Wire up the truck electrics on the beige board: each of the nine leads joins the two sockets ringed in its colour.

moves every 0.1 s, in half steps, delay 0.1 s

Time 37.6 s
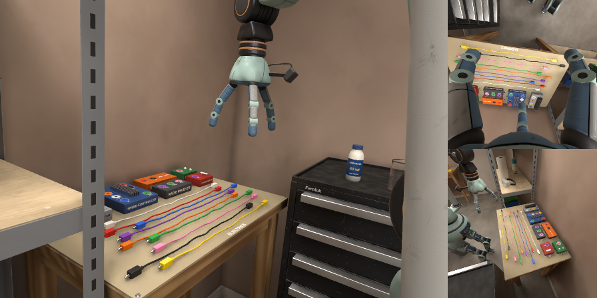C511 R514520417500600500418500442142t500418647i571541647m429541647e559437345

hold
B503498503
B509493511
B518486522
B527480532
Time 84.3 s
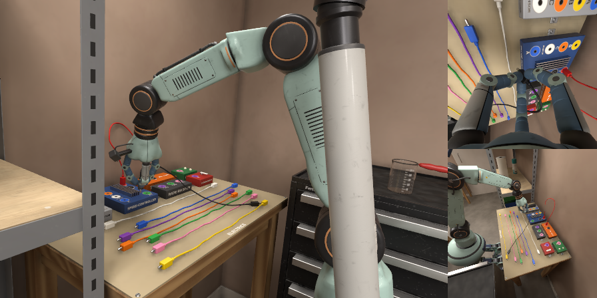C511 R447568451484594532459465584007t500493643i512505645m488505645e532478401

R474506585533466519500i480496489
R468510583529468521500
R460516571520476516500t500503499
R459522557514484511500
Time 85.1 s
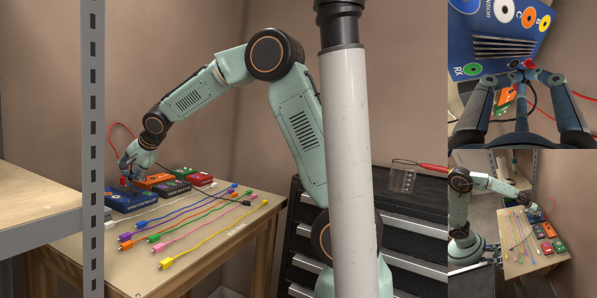C511 R433572479458578547447438558007t500492643i512505645m488505645e525483409

R497502503502498501500
hold
Rm518493490
hold
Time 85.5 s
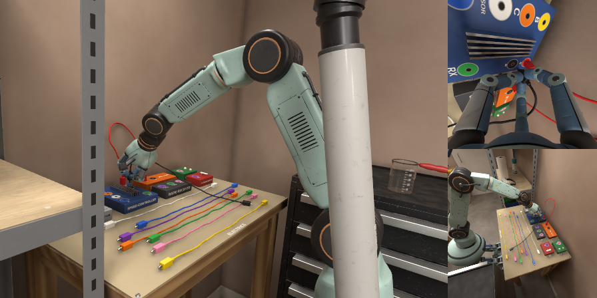C511 R432573479458578547447437557006t500493643i512505645m488504645e525484409

hold
R501508498498500496500
R504516498499500492500
R503516500
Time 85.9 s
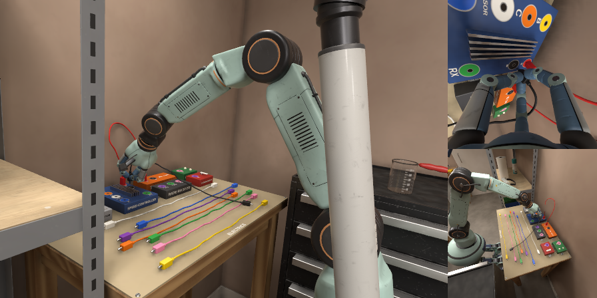C511 R433574479460579546445439557006t500493643i512505645m488504645e524484410

R500512500500500497500
R500510500
R500510500
R500508500
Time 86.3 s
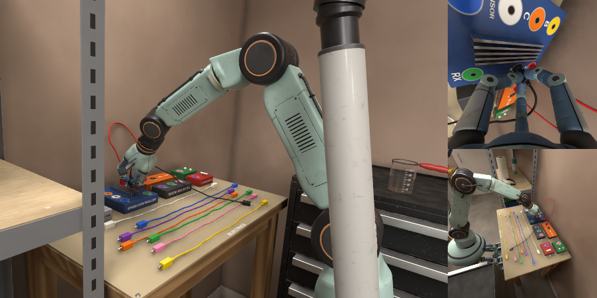C511 R433576479461580546445440557006t500493643i512505645m488504645e523485410

R500510500
R499512502
R499514502
hold
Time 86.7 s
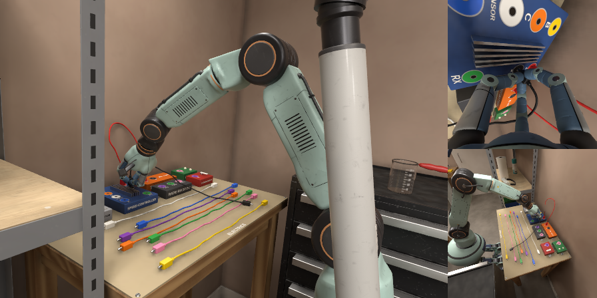C511 R433577479460579546445439557006t500494643i512505645m488505645e522485410

hold
hold
R500504500t500505497i484493491m516493491
R500500500t500497500i493497496m508497496
R499500502500500500500t500489503i502503500m498503500
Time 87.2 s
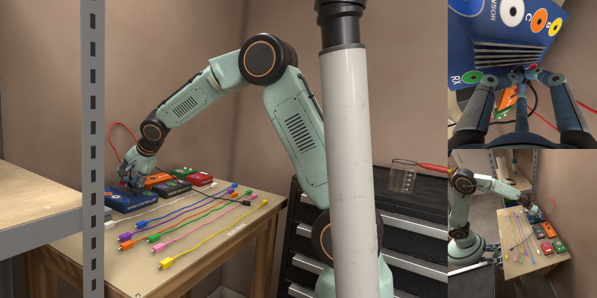C511 R433577479461579546445439557006t500494643i512505645m488505645e522485410

Rt500487504i505505502m494506502
Rt500487504i506506502
Rt500494502i505505502m495505502
Rt500498500i502502500m498502500
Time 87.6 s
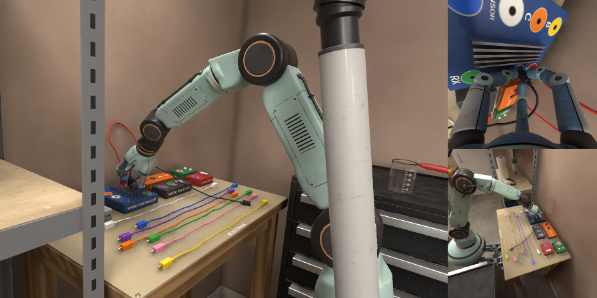C511 R433577479461579546445439557022t500481646i516509646m484509647e522485410

R500498500498502499500
R499490504486502489500i499499500m501499500
R496480507472500477500
R492478509460500470500
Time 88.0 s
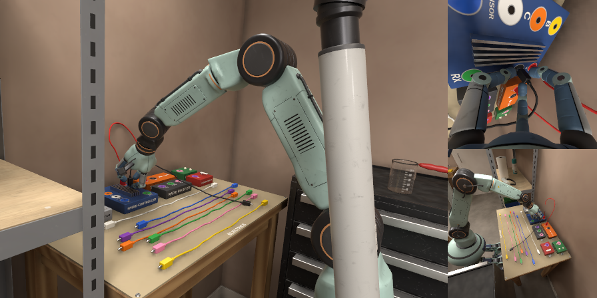C511 R433576480464582544443443560026t500479647i518511646m482511647e521486411

R490480510454500465500t500505500i496497500m505497500
R488488511455500466500i495497500m505497500
R490494510462500471500t500507500m506497500
R495498506477500484500t500505500i495497500m506497500
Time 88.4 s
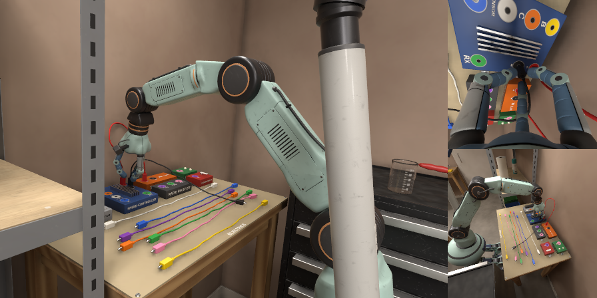C511 R431573481486598515434479572019t500483647i515509647m485508647e511498421

Rt500505500i495497500
Rt500503499i495497498m506497497
Rt500511494i485492491m516491490
Rt500518490i478488484m524486483
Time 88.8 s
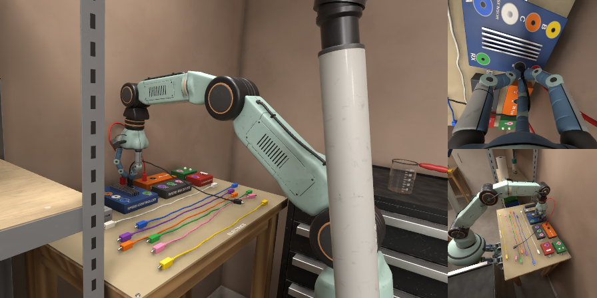C511 R431572481492600504433492574007t500489646i510505647m490506647e506506426

Rt500513494i483491489m519489488
R503500497t500508497i488494494m514492492
Rt500506497i489494494m512491492
R503504497i490495494m511492492
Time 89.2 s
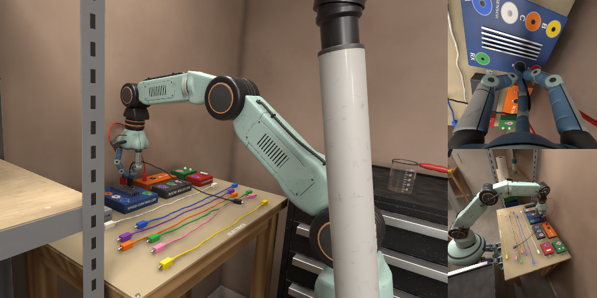C511 R431573481492600505433491574002t500492645i509505646m493506647e506505426

R503506497t500504498i492496496m509493494
R503512497i493497496m508493495
R501518498
R499522502i492497496m508493495
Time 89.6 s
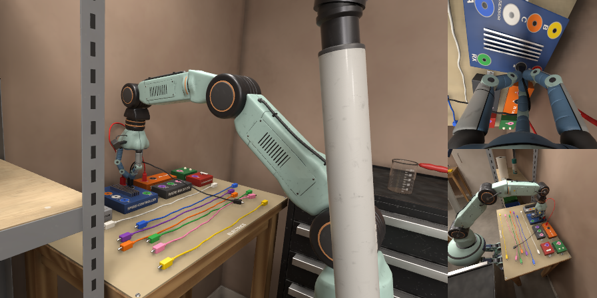C511 R432573480492600505433491574003t500491645i509504646m493506647e506504426

R499528502
R499532502t500505497i490496495m509492494
R499534502t500506497i489495495m510492493
R500522500t500507497m511492493
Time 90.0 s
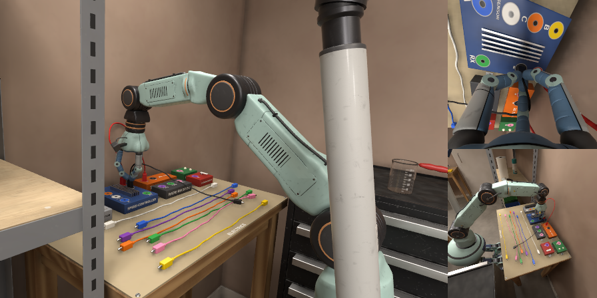C511 R431574481492599505433490574003t500491645i509504645m493506646e506505426

R500512500t500510495i486494493m514490491
R500504500t500511495i485493492m516489490
R501498498t500510495m515489490
R501494498t500505497i490496495m509493493
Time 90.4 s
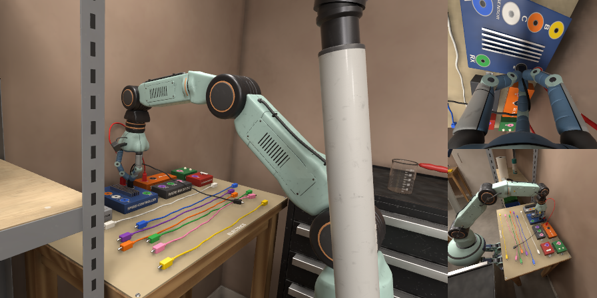C511 R432574481492600505433491574002t500491645i509503645m493506646e506505426

R498492499t500496500i500501499m499499498
Rt500490501i507505501m491503500
Rt500489501i509506501m490505500
Rt500492501i508506502m490505501
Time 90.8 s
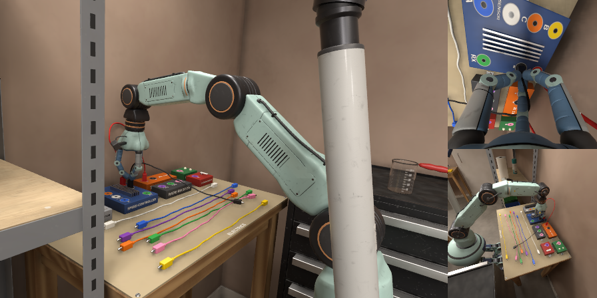C511 R431573480493600505433491574006t500488646i509504645m491506646e506505426

Ri504503501m492504501
Rt500500501
Rt500501500m497502501
hold
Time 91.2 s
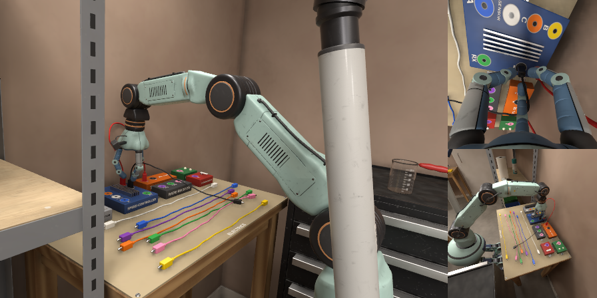C511 R431573480492600505433491574025t500481647i517510647m480511647e506505426

Rm500501500
hold
R500494500m501500500
R503488500m502500500
R512474495
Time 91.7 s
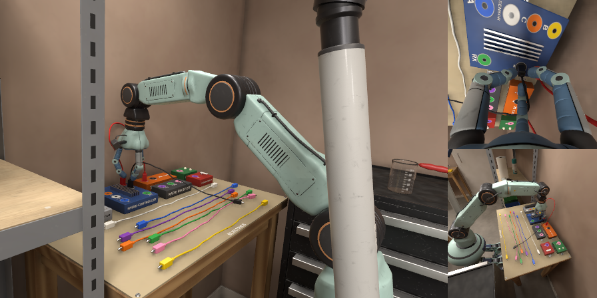C511 R431572480492600505433491574024t500481646i517510647m481511647e506505426

R526462490498498499500m502500500
R549454491495494493500
R572460494489490488500m501499500
R594474499482484480500
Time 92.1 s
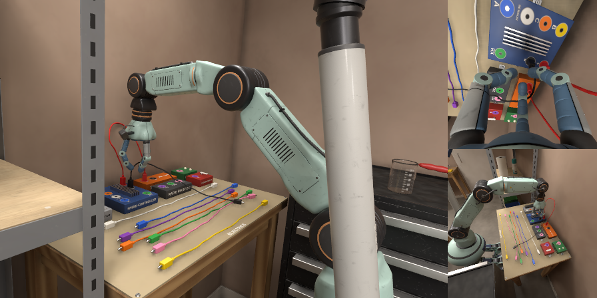C511 R440564479495600502431495572023t500481646i517510647m483511647e510500424

R607488505477480474500
R609500509476478470500
R609510512477476465500
R605518514478474464500
